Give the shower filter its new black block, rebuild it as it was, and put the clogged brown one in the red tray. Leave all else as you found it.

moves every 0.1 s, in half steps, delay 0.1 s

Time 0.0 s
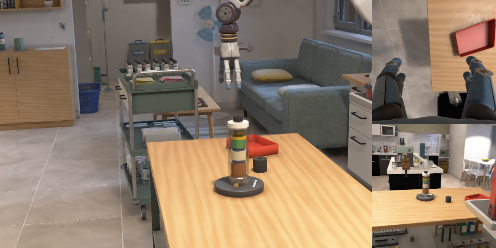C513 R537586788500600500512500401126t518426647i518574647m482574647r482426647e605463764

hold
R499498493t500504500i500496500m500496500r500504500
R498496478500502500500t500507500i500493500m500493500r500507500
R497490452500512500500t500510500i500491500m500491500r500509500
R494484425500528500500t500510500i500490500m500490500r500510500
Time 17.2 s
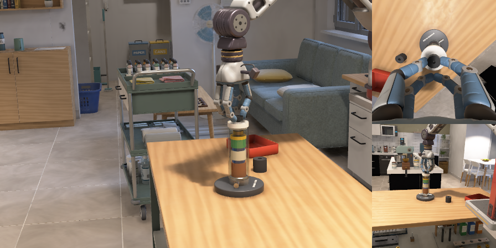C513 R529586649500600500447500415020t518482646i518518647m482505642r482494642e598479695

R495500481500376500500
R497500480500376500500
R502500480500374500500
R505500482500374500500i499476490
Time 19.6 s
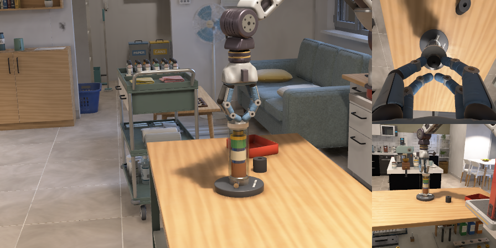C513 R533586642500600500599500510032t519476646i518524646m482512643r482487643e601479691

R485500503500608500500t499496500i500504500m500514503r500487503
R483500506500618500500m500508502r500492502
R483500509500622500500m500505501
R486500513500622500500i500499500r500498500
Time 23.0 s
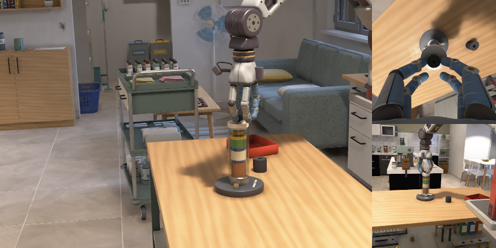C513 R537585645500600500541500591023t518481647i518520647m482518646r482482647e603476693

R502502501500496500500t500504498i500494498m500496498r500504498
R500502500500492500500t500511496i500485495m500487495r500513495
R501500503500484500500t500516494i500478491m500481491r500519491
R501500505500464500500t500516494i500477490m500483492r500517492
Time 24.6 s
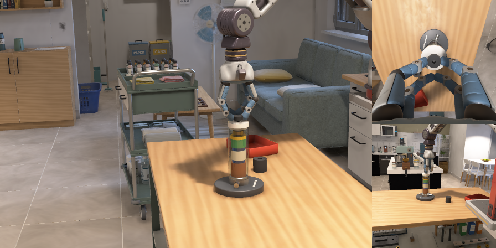C513 R531586651500600500406500465020t519482646i518518646m482506642r482494642e600477696

R486500488500374500500
R488500484500374500500
R492500482500374500500
R497500480500374500500
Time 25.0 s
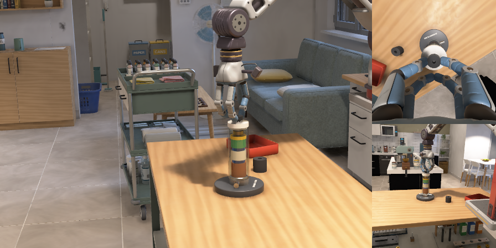C513 R528585648500600500466500406020t519482646i518518646m482506642r482494642e598480695

R500500479500374500500
R505500480500374500500
R508500482500374500500
R513500485500374500500
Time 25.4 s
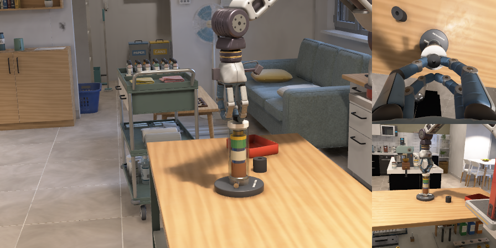C513 R528585644500600500549500413020t519482646i518518646m482506642r482494642e598481693

R517500487500374500500
R519500490500374500500
R520500493500374500500
R520500498500376500500
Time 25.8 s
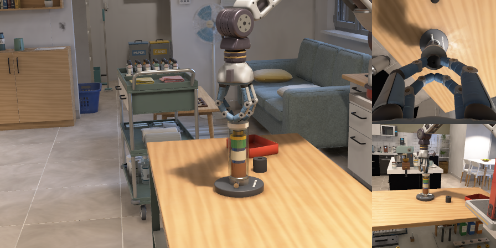C513 R531585642500600500598500482020t519482646i518518646m482506642r482494642e600480692

R520500502500384500500
R512500502500422500500
hold
hold
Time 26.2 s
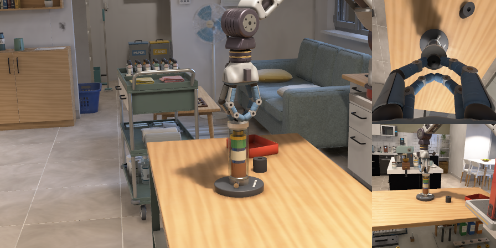C513 R534585642500600500593500537020t519482646i518518646m482506642r482494642e601478692

hold
Rt500508497i500488496m500495498r500505498
R500500500500502500500t500501500i500499500m500499500r500501500
Rt500499500i500501500m500501500r500499500
R500500500500504500500
R498502499501514498500t500499500i500500499m500501500r500499500
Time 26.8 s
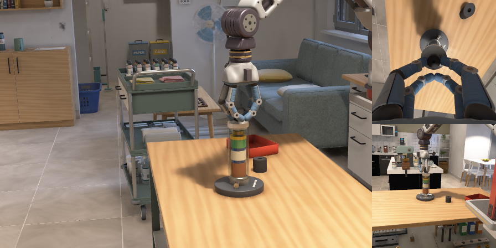C513 R534585642500600500593500536024t519480647i518520647m482507643r482493643e601478692

R496500500501528498500i500501500
R491500500500552500500t500496499i500505500m500505500r500495500
R488498500499578502500t500491499i500509500m500515502r500485502
R486500501500600500500t500492500i500507500m500516503r500484503
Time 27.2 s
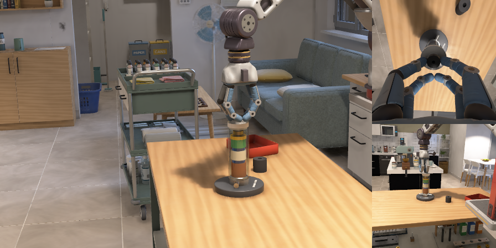C513 R533585642500600500599500510029t519477646i518523646m482510643r482490643e601479692

R482500503500614500500t500496500i500503500m500513503r500487503
R482500508500620500500t500501500m500508502r500492502
R485500510500622500500t500501500
R489500515500622500500
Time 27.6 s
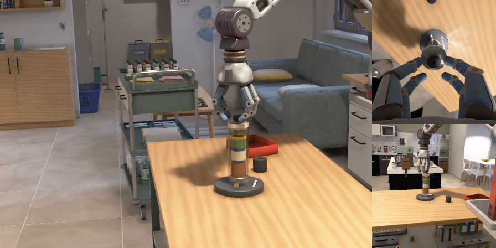C513 R529585643500600500578500437039t519472646i518527646m482526646r482475646e599481692

R491500516500622500500
R494500519500622500500
R499500518500624500500r500499500
R503500518500624500500
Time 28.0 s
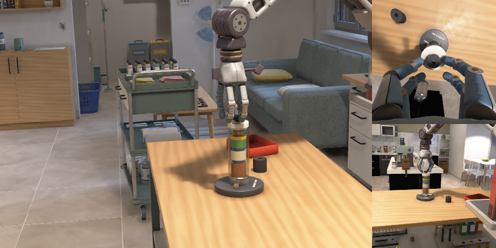C513 R528585647500600500504500400039t519472646i518527646m482527646r482473646e598480694

R506500517500622500500
R509500517500622500500
R514498512500622500500
R516500509500622500500
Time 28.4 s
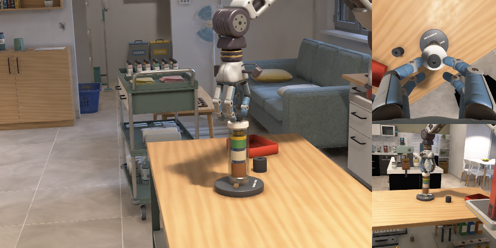C513 R529585650500600500428500431039t519472646i518527646m482527646r482473646e599478696

R517500507500622500500
R519500504500622500500
R519500499500622500500
R517502494500622500500
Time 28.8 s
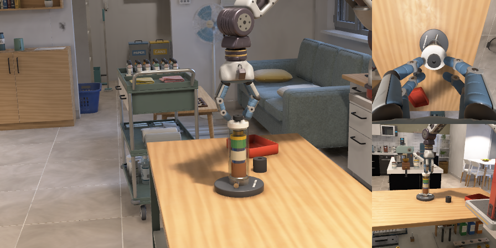C513 R533585651500600500400500508039t519472646i518527646m482527646r482473646e601475696

R517500491500624500500
R514498487500624500500
R512500486500622500500
R507500483500622500500
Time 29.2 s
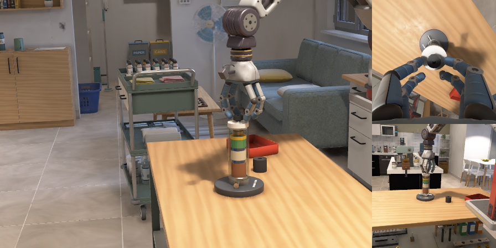C513 R536585649500600500440500580039t519472646i518527646m482527646r482473646e603475695

R505500482500622500500
R499500481500622500500
R498500483500616500500
R497500489500576500500
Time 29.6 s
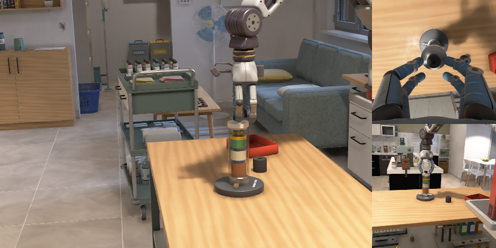C513 R537585646500600500520500598039t519472646i518527646m482527646r482473646e603476693

R499500495500532500500
hold
hold
hold
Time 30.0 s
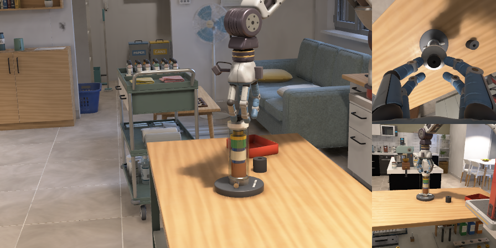C513 R536585645500600500542500591039t519472646i518527646m482527646r482473646e603476693

Rt500503500i500497500m500497500r500503500
R500500500500498500500t500506500i500494500m500494500r500506500
R500500500500496500500t500509500i500491500m500491500r500509500
Rt500510500i500490500m500491500r500510500
R500500500500496500500t500503500i500494499m500494499r500506499
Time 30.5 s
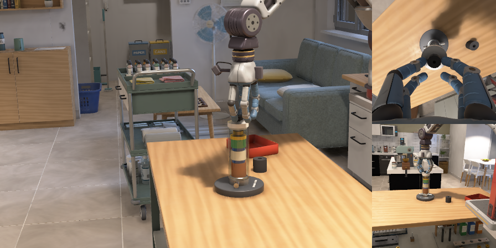C513 R536585645500600500541500591023t519481646i518520647m482519646r482481646e603476693

R500500500500496500500t500507497i500487495m500489495r500512495
R502500501500492500500t500512494i500479491m500482492r500518492
R501500503500484500500t500513494i500478490
R501500505500464500500t500515494i500476490m500488495r500512495
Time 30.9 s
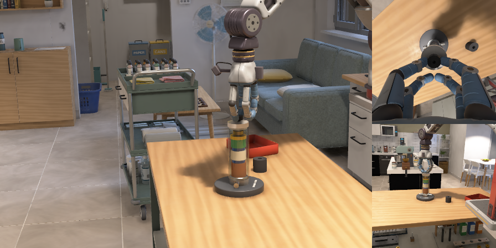C513 R537585645500600500535500594021t519482645i518519646m482506641r482494641e603476693

R502500508500440500500
R499498513500412500500r500509496
R497498517500390500500
R495498518500378500500
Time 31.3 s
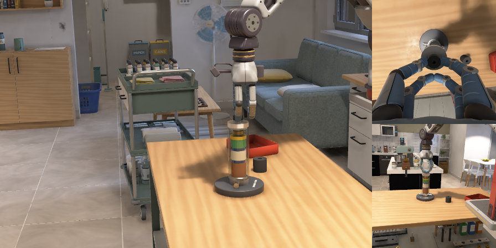C513 R537585647500600500481500598020t519482646i518518646m482506641r482494642e603475694

R491498516500374500500
R488498514500374500500
R484498512500374500500
R482498508500374500500
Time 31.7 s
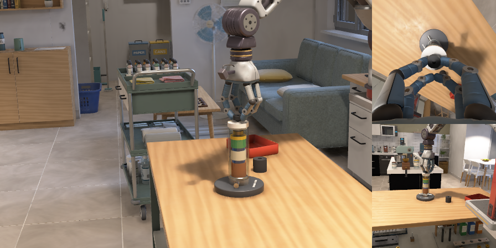C513 R535585650500600500413500549020t519482646i518518646m482506641r482494642e602475696

R481500505498374499500
R479500500498376499500
R481500496500376500500
R483498490500374500500
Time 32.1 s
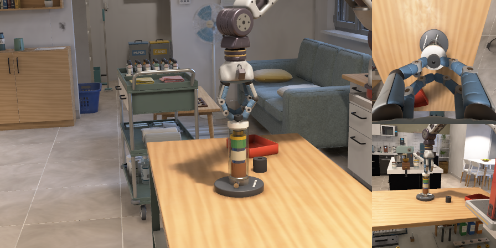C513 R531585651500600500406500465020t519482646i518518646m482506641r482494642e600477696

R484498488500374500500
R487500486500374500500
R491500483499374502500
R495498481500374500500
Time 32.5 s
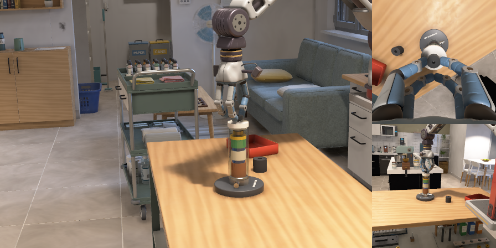C513 R528585648500600500466500406020t519482646i518518646m482506641r482494642e598480694

R499498481500374500500
R504500481500376500500
R505500482500376500500
R509500484500374500500
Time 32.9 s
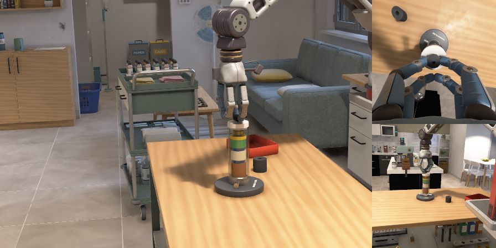C513 R528585644500600500549500413020t519482646i518518646m482506641r482494642e598481693

R512500486500374500500
R517498491500374500500
R517500494501374498500
R518500497500374500500
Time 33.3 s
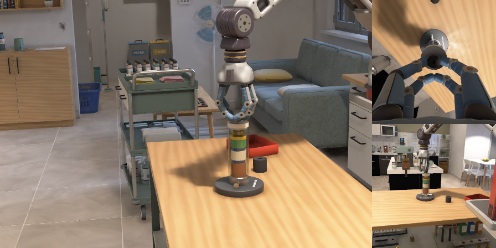C513 R531585642500600500598500482020t519482646i518518646m482506641r482494642e600480692

R518500501500384500500
R511498501500424500500
R504500500500466500500
hold
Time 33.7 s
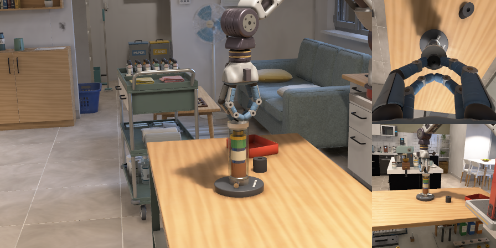C513 R534585642500600500593500537020t519482646i518518646m482506641r482494642e601478692

R500498500500500500500
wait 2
Rt500508497i500488496m500495498r500505498
R498500499500502500500t500501500i500499500m500499500r500501500
R498500499500504500500t500499500i500501500m500501500r500499500
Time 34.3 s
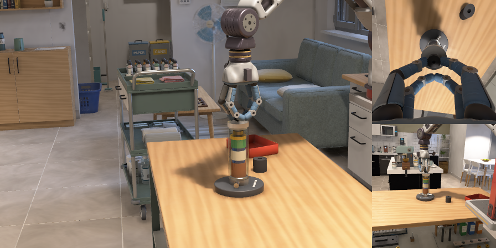C513 R534585642500600500593500536021t519482646i518519646m482506642r482494642e601478692

R498500499500506500500
R498500499500514500500t500499500m500501500r500499500
R496500500500526500500t500499500i500500499m500501500r500499500
R491500500500552500500t500495500i500504500m500505501r500495501
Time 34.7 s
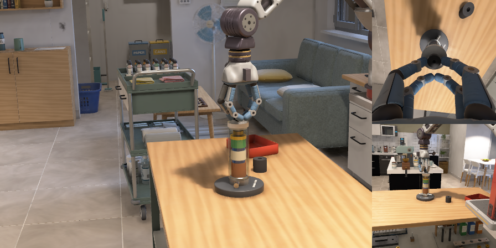C513 R534585642500600500596500530025t519480646i518521647m482508642r482492642e601479692

R488500500500576500500t500492500i500508500m500514503r500486503
R486500501500600500500m500516503r500484503
R484500504500614500500t500497500i500504500m500513503r500487503
R483500509500622500500i500501500m500508502r500492502
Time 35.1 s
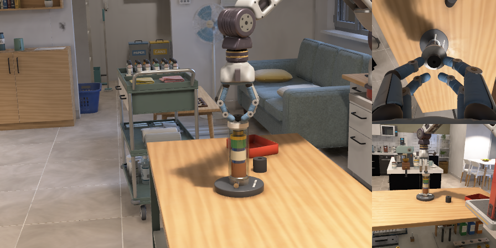C513 R531585642500600500597500474039t519473646i518528647m482521645r482479645e600480692

R485500510500624500500
R488500514500626500500
R491502516500626500500m500502500r500499500
R495500520500624500500r500499500
